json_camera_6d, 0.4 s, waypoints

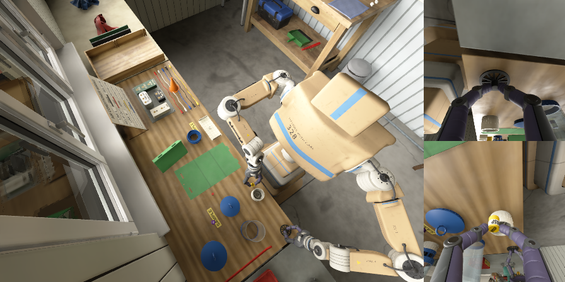R 227 238 1083, 11 73 68, 96 -25 11, 17, tips 0 -18 146, 0 15 146. L 403 480 1048, -30 8 95, -73 62 -28, 8, tips 0 13 146, 0 -11 146. Base. Camera 1168, 1 -40 -92
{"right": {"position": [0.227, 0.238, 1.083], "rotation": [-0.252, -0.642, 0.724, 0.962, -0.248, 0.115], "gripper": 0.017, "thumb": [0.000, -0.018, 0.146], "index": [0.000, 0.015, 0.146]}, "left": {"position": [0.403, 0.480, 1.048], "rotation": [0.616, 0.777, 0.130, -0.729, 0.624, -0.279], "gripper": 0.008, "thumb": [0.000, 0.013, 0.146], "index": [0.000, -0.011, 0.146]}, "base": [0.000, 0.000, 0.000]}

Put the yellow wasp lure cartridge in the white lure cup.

{"right": {"position": [0.259, 0.282, 1.062], "rotation": [-0.357, -0.605, 0.712, 0.922, -0.351, 0.164], "gripper": 0.002, "thumb": [0.000, -0.009, 0.143], "index": [0.000, 0.004, 0.142]}, "left": {"position": [0.403, 0.481, 1.048], "rotation": [0.616, 0.777, 0.128, -0.729, 0.624, -0.279], "gripper": 0.000, "thumb": [0.000, 0.005, 0.142], "index": [0.000, 0.001, 0.141]}, "base": [0.000, 0.000, 0.000]}
